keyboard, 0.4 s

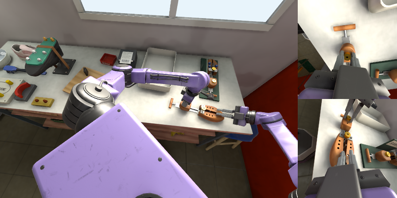R 397 644 272, -71 55 44, 10 -54 83, 13. L 214 640 328, 0 100 0, 58 0 82, 23. Base. Head 48 61. Camera 702, 0 88 48, 100 0 0

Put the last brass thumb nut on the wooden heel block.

L> q22 z15
